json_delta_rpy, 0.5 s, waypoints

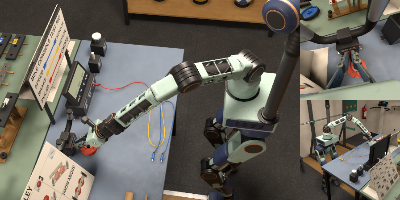R 716 317 60, 68 0 -73, 1 -100 1, 11. Base. Camera 206 1069 1523, 13 -57 -81, -99 -17 -4

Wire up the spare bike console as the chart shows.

{"arm": {"position": {"x": -0.6, "y": -0.8, "z": 1.0}, "rotation": {"roll": 0.0, "pitch": 0.0, "yaw": -0.1}, "grip": 0.23}, "base": {"forward": -0.3, "left": -0.1, "turn_left": 0.0}}
